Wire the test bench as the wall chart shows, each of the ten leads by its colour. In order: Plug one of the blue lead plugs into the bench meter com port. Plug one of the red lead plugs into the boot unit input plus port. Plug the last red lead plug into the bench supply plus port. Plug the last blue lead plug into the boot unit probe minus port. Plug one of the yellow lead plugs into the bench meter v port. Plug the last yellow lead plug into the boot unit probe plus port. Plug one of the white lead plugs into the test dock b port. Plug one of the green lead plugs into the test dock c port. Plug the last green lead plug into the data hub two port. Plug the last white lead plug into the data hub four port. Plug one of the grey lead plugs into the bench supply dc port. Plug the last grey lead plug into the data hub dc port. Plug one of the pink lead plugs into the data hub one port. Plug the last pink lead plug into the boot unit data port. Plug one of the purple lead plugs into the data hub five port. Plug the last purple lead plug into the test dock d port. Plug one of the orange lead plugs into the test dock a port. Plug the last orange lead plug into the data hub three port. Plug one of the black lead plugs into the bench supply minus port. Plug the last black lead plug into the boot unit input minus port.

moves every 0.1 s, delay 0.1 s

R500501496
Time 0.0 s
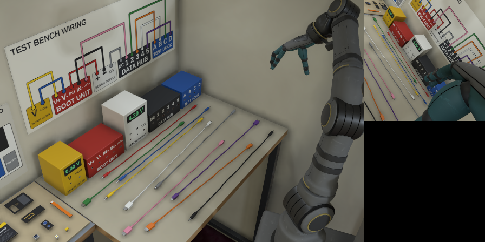C537 R586655517500600500406500535081t513490603i518589604m503590605e601645440

R501501496m500499500
Ri498500500m500484499
Ri496500500m500463488
Ri496500500m501453468
Ri497500500m502465463
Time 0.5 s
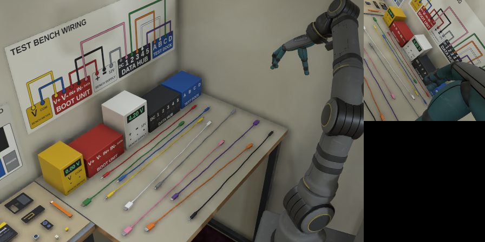C537 R586655517500600500406500535073t513490603i515589604m503562599e602645441

hold
hold
Rm500498494
Rm500500495
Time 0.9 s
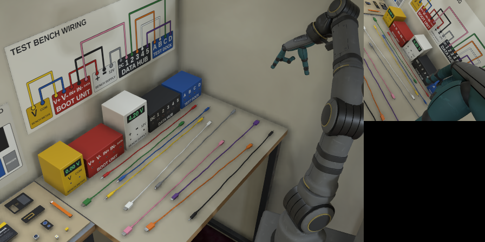C537 R586655517500600500406500535061t513490603i513589604m505537567e602645441

B501503498
B505512492
B511524483
B517537474
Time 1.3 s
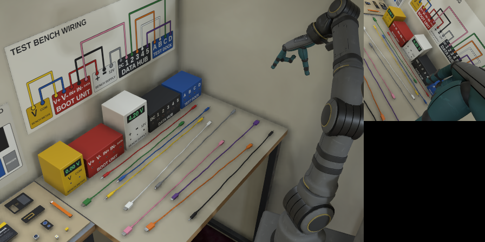C537 R586655516500600500407500536061t513489603i513589604m505537562e598645437

B522547467
B525555462
R500501495 B528559458
B529562456
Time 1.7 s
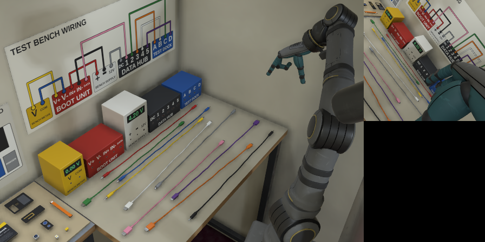C537 R578655502500600500411500545061t513489603i513589604m505537562e583645422

B529561456
B527558459
B524552463
B519544469
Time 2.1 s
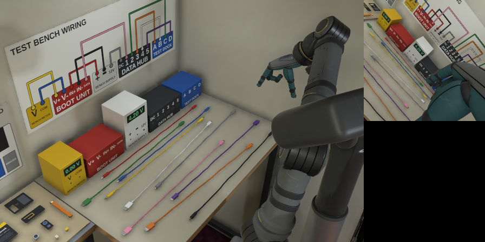C537 R569655487500600500416500554061t513489603i513589604m505537562e569645410

R501502506 B515534476
B510522485
hold
hold
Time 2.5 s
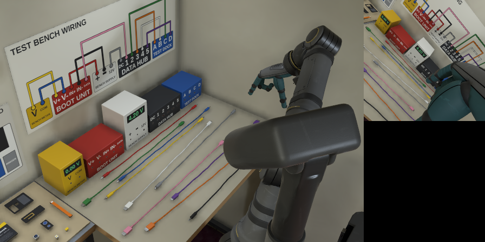C537 R562655478500600500420500560061t513489603i513589604m505537562e557645402

hold
hold
hold
hold
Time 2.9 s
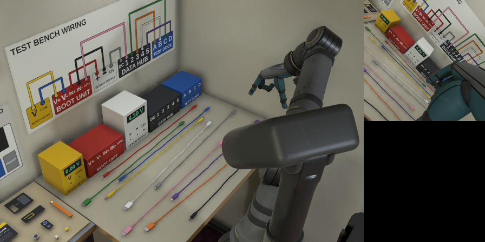C537 R563655478500600500420500560061t513489603i513589604m505537562e558645402

hold
R486509503500502500500t500503501i500497501
R472521506499505500500t500508501i500492501
R454535510499508500500t500511497i500489496e429493494
R442546512499511500500t500511493i500487490e416498495
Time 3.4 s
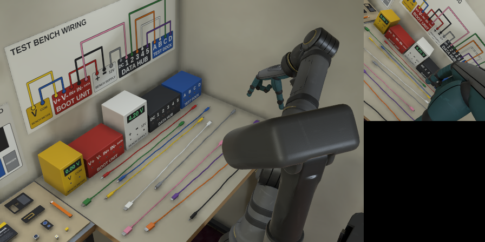C537 R559658479500600500421500562052t513495604i513583605m505537562e548643401

R435552512499513501500t500511488i500489487e414506493
R432554511500515501500t500510489i500490491e420512489
R432555510500515501500t501512493i501490496e430517486
R431557510500515501500t501511497i501491499e439519483
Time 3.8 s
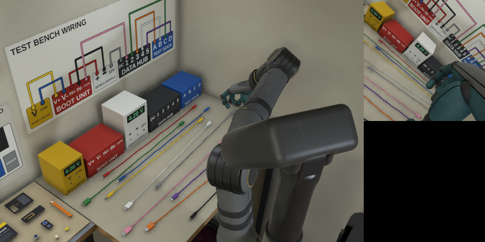C537 R539674482499600498430501572030t513509593i513567592m505537562e523646398

R431557510500515501500t501509498i501489499e447521482
R431557510500514501500t501510499i501494499e453523483
R431558510500514501500i501495500e458524484
R431558510499514501500i500497500e462525486
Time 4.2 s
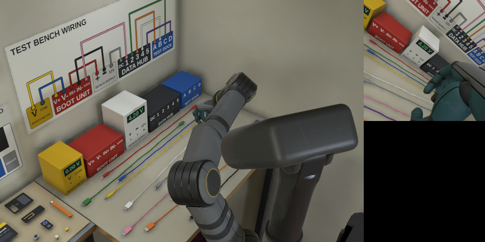C537 R521689485498600498441500580014t514520591i514557591m505537562e511650394

R431558510499514501500t499497500i500496499e465526488
R430558510499514501500t500504497i502489495m500500498e466528491
R430558510500514501500t500501500i500499500m500500501e467530493
R431557510500514501500i500501501m500500501e467533496
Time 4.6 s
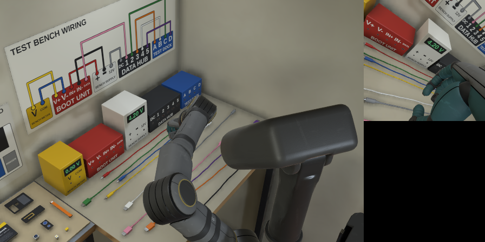C537 R497709488497600498455501589006t514525589i516549589m505537561e497661390

R438551509500513502500t500500501i499505502e471532498
R448543507500511502500i499502501e476529500
R465529505e484520500
hold
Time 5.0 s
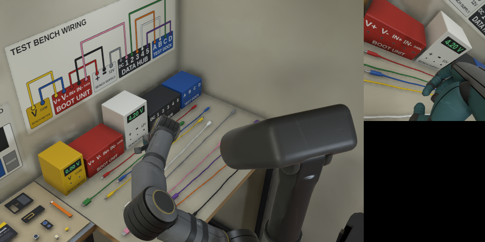C537 R480723490496600498466501594007t514525590i515553591m505537562e490668390

hold
hold
hold
hold
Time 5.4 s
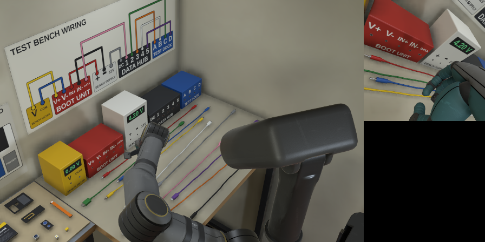C537 R475727491495600498469500595007t514526590i515553592m505537562e488671390

hold
hold
R500499501
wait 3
R499498502506497502500
R497497502512494504500
R495496504521489508500e514483487
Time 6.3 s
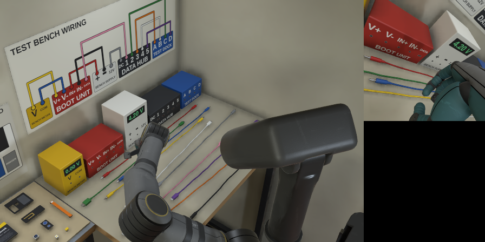C537 R475726491493600502467495594007t514526590i515553592m505537562e489670389

R493497505525485511500e514484491
R491502510524480512500e507492505
R488507515519475510500
R484514521508472503500
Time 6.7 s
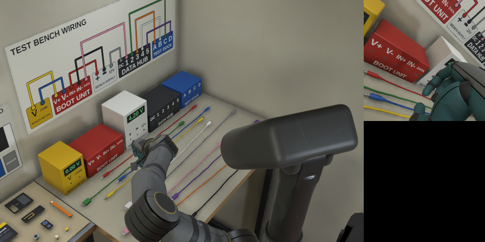C537 R472726494479595522452470583007t514526590i515553592m505537562e492666389

R480521524497471495500
R479526524486474487500
R481528521480478481500
R485526517479483479500
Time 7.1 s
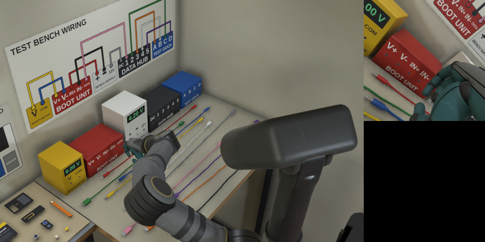C537 R466732500480597513431477568007t514526590i515553592m505537562e490669401

R490522513482488480500
R494515508488493486500
hold
hold
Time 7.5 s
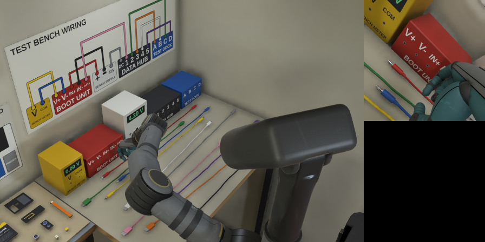C537 R463739503500600493420504560007t514526590i515553592m505537562e488678416

hold
hold
hold
R499507498
R497515496t501506498i501494498m500500499
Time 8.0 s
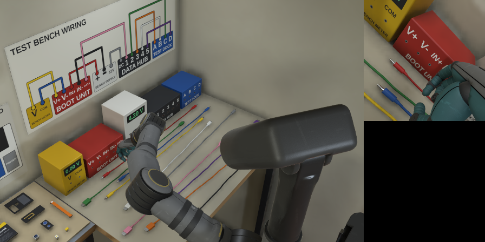C537 R463739503501600493420505560007t514526590i515553592m505537562e488679416

R494525493500501500500t500502500i500498500m500499500
R493531492t501505498i501495498m500500499
R494531493t501513494i502489494m500500498
R496528495500501500500t500499501i500500501m500500501
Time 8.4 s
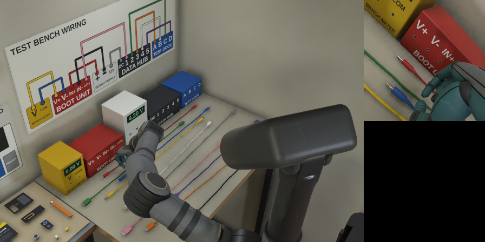C537 R461748501501600493421505560000t515532588i516546589m505536561e487681415

R499521498t501504499i501495499m500500499
R500516499t499495503i499505503m500500502
hold
Rt499497503i499504502
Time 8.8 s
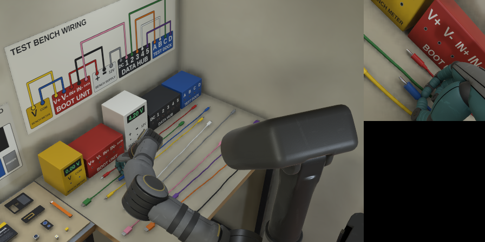C537 R461752500501600493421505561000t515531589i516547590m505536562e486683415

R500505500t500498502
Ri499504503
Rt500497502i499505503
Ri499505504
Rt500502500i499501501m500500499
R500504500t502512494i502491496m500500498
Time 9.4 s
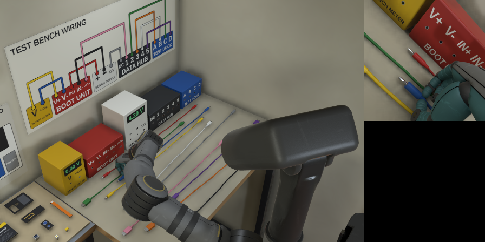C537 R461752500500600493421504561000t515531590i516547590m505536563e486683415

R500503500t503520487i503484489m500500497
Rt504521485i503482487m500500497
R500500499i501483488m500500497
Rt505520487m500500497
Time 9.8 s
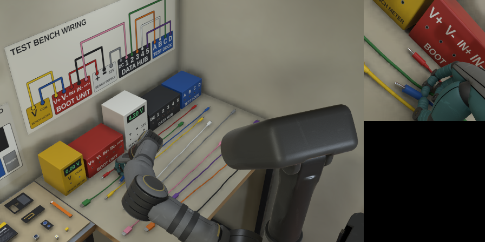C537 R460753500500600493421504561000t514534588i517545589m505536559e486683415

Ri503482488
Rt505520486i504482487m500500497
hold
R501501501
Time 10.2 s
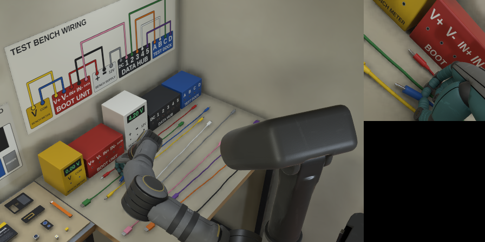C537 R460752500500600493421505561000t513535589i516545590m505536557e486683415

Rt506521485i505481486m500500498
R501498501
R501495501499501500500
R502486499497503501500m500501499
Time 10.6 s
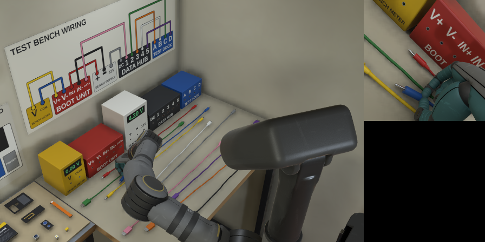C537 R460752500501600493421505561000t513535589i516545590m505536554e486683415

R502478497495506504500
R502472491489514510500
R503470485484522515500
R502470480481529520500
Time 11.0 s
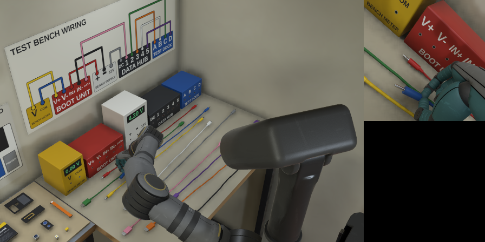C537 R461746498495599487426505567000t513535589i516545590m505537553e487678413

R502472477481533522500
R500474475484536522500
R498477473487539520500
R495480472491541516500e506479445
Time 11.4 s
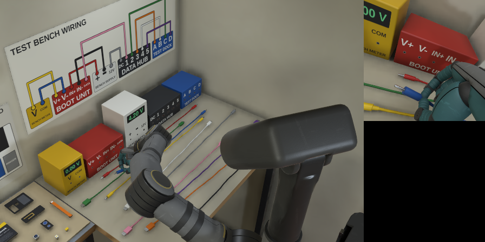C537 R460738492470592476448505585000t512535589i516545590m505537553e490672408

R491484471494543511500
R488490471496544503500
R484494473498544495500
R479498476497542487500
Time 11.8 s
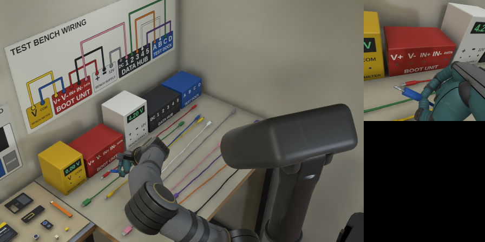C537 R457733484449585486488509599000t512535589i516545590m505537553e491666390

R475501480497540481500i505480484
R474506484493538475500e471563484
R475511487490535471500e475548512
R479513491488531473500e482527533
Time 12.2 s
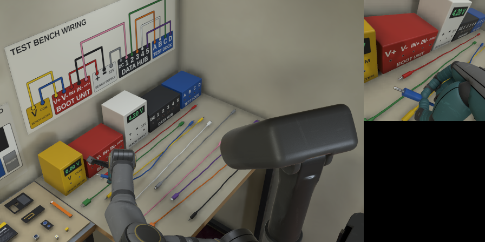C537 R450734476464593502536512593000t512535589i516545591m505537553e483685376

R484511495488525477500t506519487i504483487e488512543
R490507498492517485500t505516490i503485490e494504534
Rt505514492i503487492m500500501
Rt505511494i502490494m500500502
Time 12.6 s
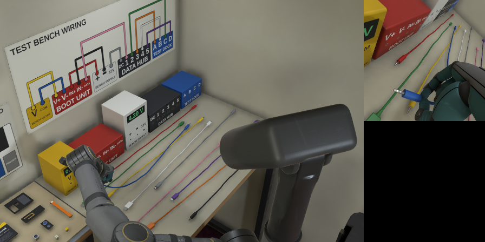C537 R445737474486599497561511579000t511535590i516545591m505537553e480688387

R500499500499501499500t505509496i502492496
Rt504506497i501495497m500500503
Rt504504498i501497498
Rm500499503
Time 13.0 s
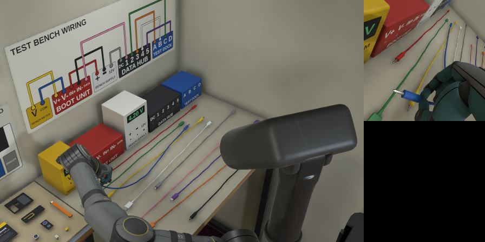C537 R445737474488599496562510578000t511534590i516545592m505537556e480688388

Rm500499503
Rt503505498i501495498
Rt503506497i501494497
Rt503507497
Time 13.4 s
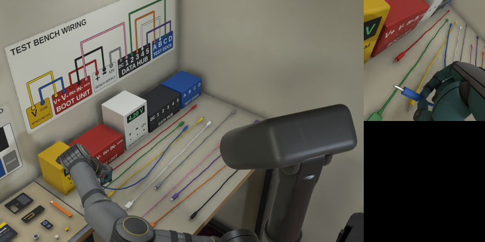C537 R445737474488599496562510578000t513533591i517546592m505536559e480688388

R499503502500503502500
R493508505500509506500t502508496i500493496m500501499
R487515509500517511500
R480522514501524516500t503509495i501492495e498507523
